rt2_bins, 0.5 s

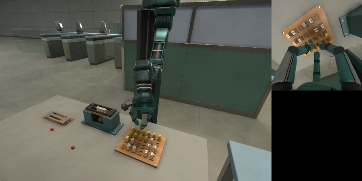R 507 -309 100, -4 -4 -100, -97 24 3, 20, tips 0 -18 152, 16 9 152, -16 9 153. Base. Camera 938 -493 486, -85 30 -43, 33 94 2

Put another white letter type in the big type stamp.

0 158 158 111 125 130 128 222 128 128 128 128 128 128 128 128 128 128 128 128
